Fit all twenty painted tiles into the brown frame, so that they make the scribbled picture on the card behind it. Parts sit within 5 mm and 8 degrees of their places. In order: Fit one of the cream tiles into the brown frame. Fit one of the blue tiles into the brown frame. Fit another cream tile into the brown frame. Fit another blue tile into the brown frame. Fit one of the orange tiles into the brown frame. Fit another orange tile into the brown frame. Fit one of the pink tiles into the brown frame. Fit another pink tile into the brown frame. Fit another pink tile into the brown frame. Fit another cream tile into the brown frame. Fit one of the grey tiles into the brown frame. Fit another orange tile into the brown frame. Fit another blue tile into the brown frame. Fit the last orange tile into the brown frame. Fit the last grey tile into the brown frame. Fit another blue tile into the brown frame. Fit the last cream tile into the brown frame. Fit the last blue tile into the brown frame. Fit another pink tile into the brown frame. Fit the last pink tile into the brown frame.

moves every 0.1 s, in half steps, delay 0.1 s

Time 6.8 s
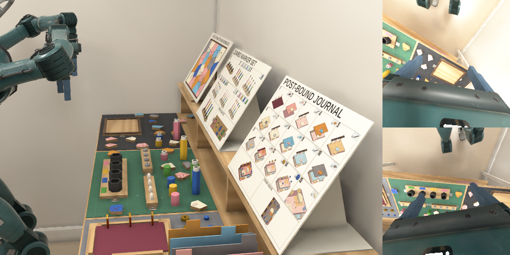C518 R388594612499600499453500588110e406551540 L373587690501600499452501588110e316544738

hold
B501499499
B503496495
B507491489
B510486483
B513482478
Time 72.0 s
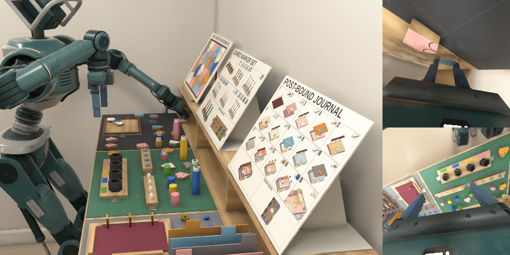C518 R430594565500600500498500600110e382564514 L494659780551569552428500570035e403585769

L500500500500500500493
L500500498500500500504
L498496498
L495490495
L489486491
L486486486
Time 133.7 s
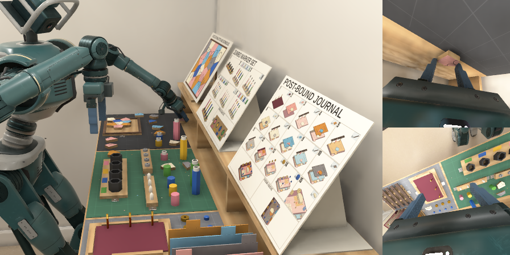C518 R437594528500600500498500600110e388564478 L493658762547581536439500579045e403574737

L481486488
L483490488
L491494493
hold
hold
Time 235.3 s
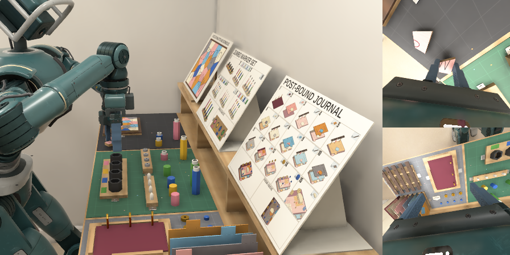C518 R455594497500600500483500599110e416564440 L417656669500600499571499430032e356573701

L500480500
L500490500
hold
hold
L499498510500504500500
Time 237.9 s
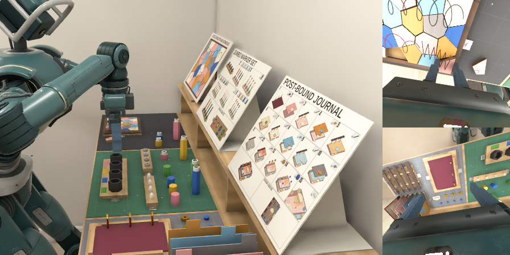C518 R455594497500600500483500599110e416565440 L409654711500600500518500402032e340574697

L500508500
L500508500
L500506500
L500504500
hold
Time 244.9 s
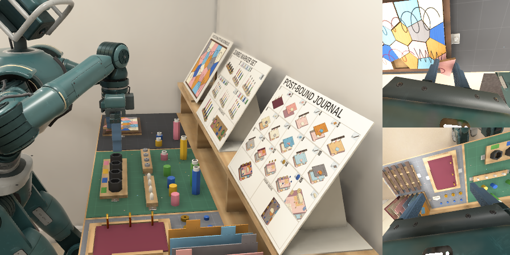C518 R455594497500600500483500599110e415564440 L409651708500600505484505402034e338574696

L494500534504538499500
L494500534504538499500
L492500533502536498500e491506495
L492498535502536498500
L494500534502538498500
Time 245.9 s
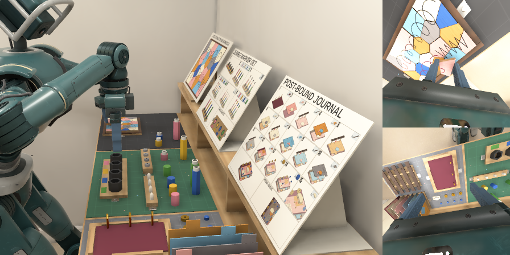C518 R455594497500600500483500599110e415564439 L405651727509599507423512438034e335573695

L494498534502536498500e502510500
L494498534500538498500
L492502531500538496500
L494506530502536496500
L495508522502526498500
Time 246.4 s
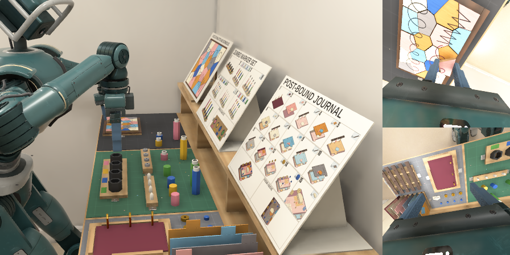C518 R455594497500600500483500599110e415564440 L403651736514599505406515469034e335575695

L496508514500516500500
hold
L500502502500502500500
hold
hold
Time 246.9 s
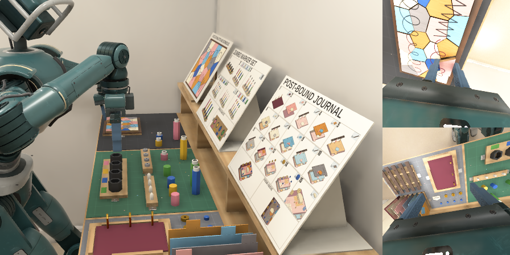C518 R455594497500600500483500599110e415564440 L402653739515599503403515483034e337575696

L500502500
L500506500500500498500
L500508500
L500508500
L500510500
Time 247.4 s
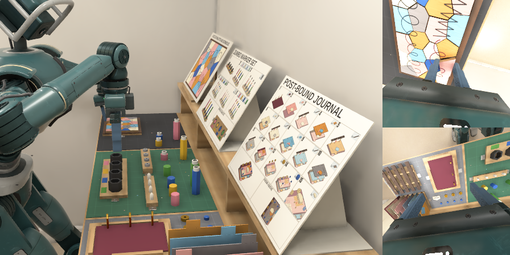C518 R455594497500600500483500599110e415564440 L402654739516599503403516483034e337575696

L500510500
L500510500
L500508500
L500506500
L500504500
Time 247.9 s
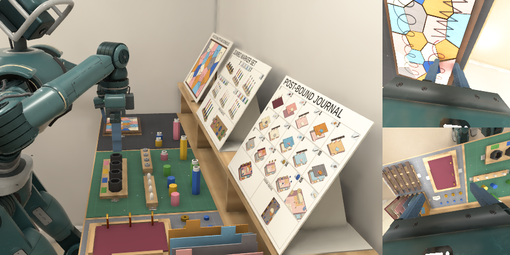C518 R455594497500600500483500599110e415564440 L403657739516599503403516483034e338574696

hold
hold
L500502500500500500510
L500502500502500500507
hold
L500500500500500500500
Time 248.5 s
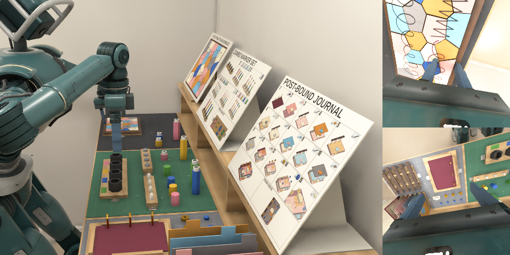C518 R455594497500600500483500599110e415564440 L403657739516599504403516483041e338574696

hold
hold
L500490500
L500478500500500500540
L500472498500502502540
L503464494500504504540
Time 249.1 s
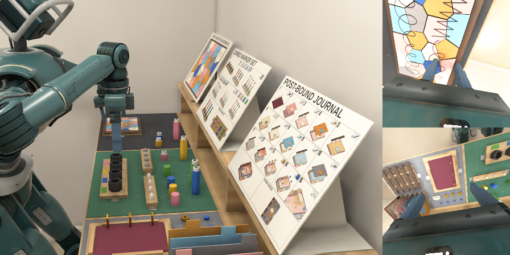C518 R455594497500600500483500599110e415564440 L402655739516599504403516483041e337574696

L508440487499508508540e498502500
L510414481496512514540e500500500
L511404479496514516540e511498505
L511408479498516516532e519496508
L508432483498512514500
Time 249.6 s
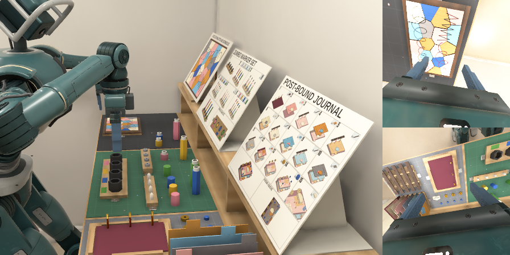C518 R455594497500600500483500599110e416565440 L404636736507600501401507491086e337574696

L505460489499506510500
L502484496
hold
hold
hold
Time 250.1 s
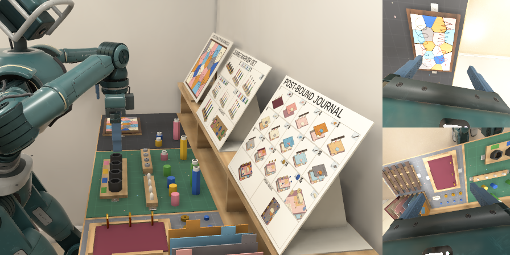C518 R455594497500600500483500599110e416564440 L405626733500600500400500497109e340573697

L502500500500502500500
hold
L500500500
hold
hold
hold
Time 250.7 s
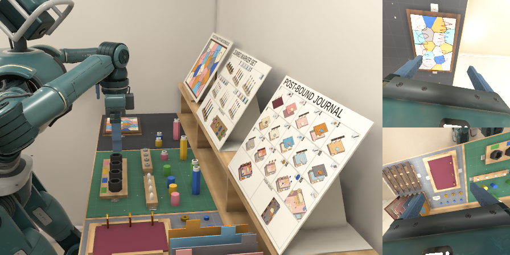C518 R455594497500600500483500599110e416564440 L406626733500600500400500498109e340573697

hold
hold
hold
hold
hold
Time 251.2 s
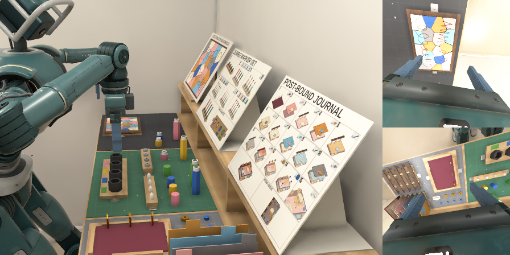C518 R455594497500600500483500599110e416564440 L406626733500600500400500498109e340573697

done
